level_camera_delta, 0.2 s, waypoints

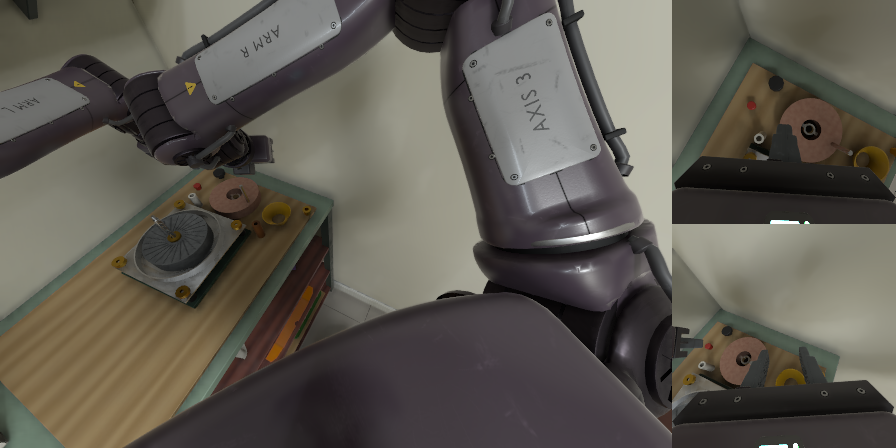R -185 339 435, -4 69 72, 100 0 6, 43. L -396 417 498, 2 93 38, 100 0 -5, 0. Base. Head -25 54. Camera 1437, 0 82 58, 100 0 0

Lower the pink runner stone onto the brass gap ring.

R499500500500500500500 L499500499500500500500 B502496472
